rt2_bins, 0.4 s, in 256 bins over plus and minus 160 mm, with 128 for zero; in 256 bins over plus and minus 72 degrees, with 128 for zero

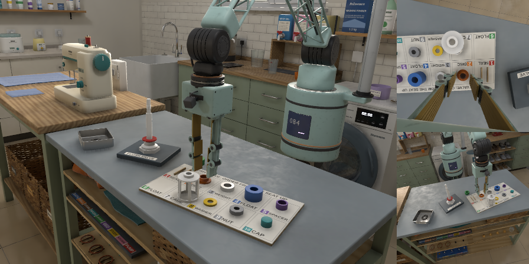R 916 188 59, 0 0 -100, 5 -100 0, 46. Camera 1529 843 477, -63 -70 -33, -75 66 3

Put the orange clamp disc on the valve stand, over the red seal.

0 128 128 116 128 127 129 188
